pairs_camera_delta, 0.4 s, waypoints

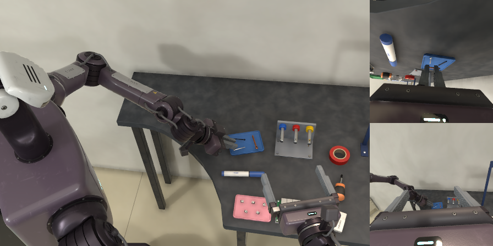R 229 114 942, -16 -73 67, 99 -14 8, 110. L 155 68 1448, 75 25 61, -24 -76 61, 10. Camera 2042, -11 -60 -79

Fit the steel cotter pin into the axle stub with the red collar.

R: position x=+0 y=+0 z=+0 rotation rx=+0.0 ry=+0.1 rz=-0.1 | L: position x=+1 y=+5 z=+4 rotation rx=+0.0 ry=+0.1 rz=+0.0
